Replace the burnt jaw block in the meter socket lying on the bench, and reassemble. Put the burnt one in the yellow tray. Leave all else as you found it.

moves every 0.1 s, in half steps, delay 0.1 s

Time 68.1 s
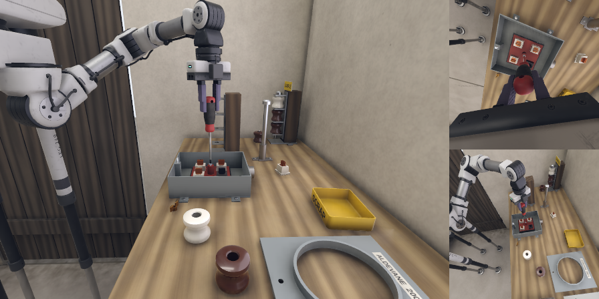C519 R490525409500600500581500559031e419477465

hold
R499496502500500500500
R499488502500506500500
R500488500500544500500e510520507
R500494500500586500500e521540513
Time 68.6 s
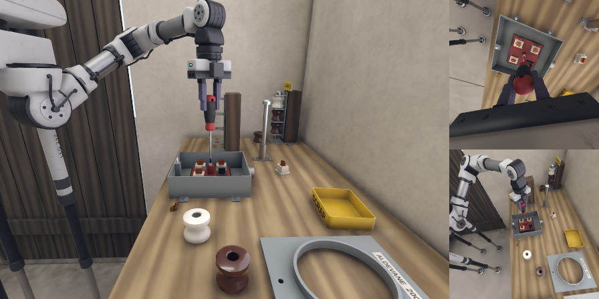C519 R491523409500600500584500554031e419476465

R502500501500604500500
R502500501500606500500
R500498500500608500500
R500500500500608500500
R501500498498608499500
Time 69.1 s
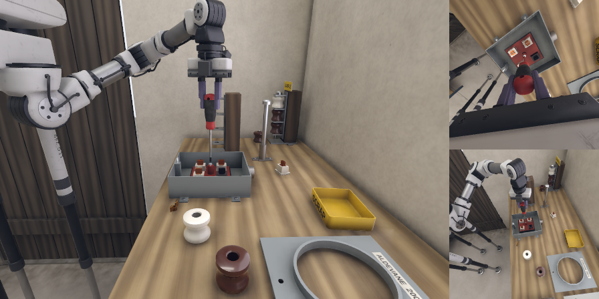C519 R491523409500600500592500462031e425487467

R501500498498608499500e505514504
R500500500500606500500e499502502
R500500500501606498500e498496499
R500500500498608499500e500502500
R500500500500608500500e498496499
